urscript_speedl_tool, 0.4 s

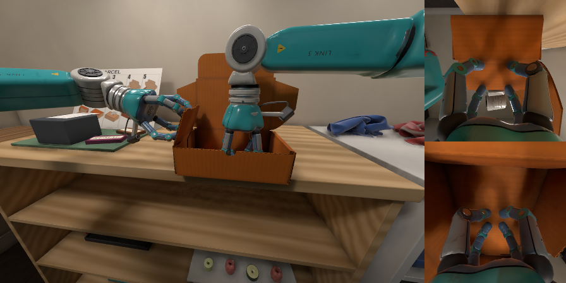R 63 149 296, 0 100 0, -78 0 -63, 23, tips 0 -19 121, 18 0 121, 0 18 121, -18 0 121. L -68 65 315, 93 33 -14, -13 66 74, 55, tips 0 34 123, 33 0 123, 0 -35 123, -35 0 123. Base. Camera 162, 0 33 94, 100 0 0

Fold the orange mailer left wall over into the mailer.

speedl(in_tool([0.000, 0.000, 0.000, 0.00, 0.00, 0.00]), a=5) # right
rq_move(193) # right
set_thumb([0.000, 0.000, 0.000]) # right
set_index([0.000, 0.000, 0.000]) # right
set_middle([0.000, 0.000, 0.000]) # right
set_ring([0.000, 0.000, 0.000]) # right
speedl(in_tool([0.036, 0.035, 0.039, -0.69, 0.67, -0.01]), a=5) # left
rq_move(141) # left
set_thumb([0.000, 0.000, 0.000]) # left
set_index([0.000, 0.000, 0.000]) # left
set_middle([0.000, 0.000, 0.000]) # left
set_ring([0.000, 0.000, 0.000]) # left
set_base([0.000, 0.000, 0.000])
